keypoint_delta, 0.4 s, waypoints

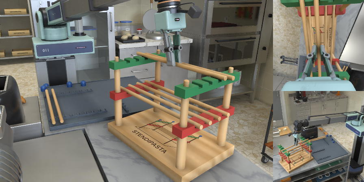R 107 175 699, 12 98 -16, -80 0 -61, 11. Base. Camera 437, 0 36 93, 100 0 0

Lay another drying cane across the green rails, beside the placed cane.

R499509500508499506492499494 B500500500
